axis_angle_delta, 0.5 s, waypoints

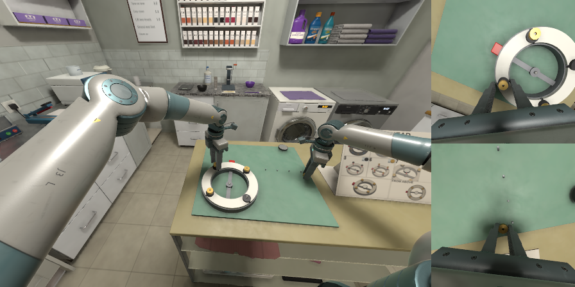R 489 -584 864, 0 0 -100, 77 -64 0, 24. L 636 -158 909, 0 0 -100, -97 -25 0, 44. Base. Camera 140 -26 1417, 78 -20 -60, -26 -97 0

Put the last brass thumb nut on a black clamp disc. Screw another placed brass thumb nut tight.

right position: 0.0 -0.1 2.1; rotation: 0.33 0.94 0.05 0.3; gripper: 0.0
left position: -0.1 -0.1 -0.1; rotation: 0.00 0.00 -1.00 24.3; gripper: 0.2
base: 0.0 0.0 0.0
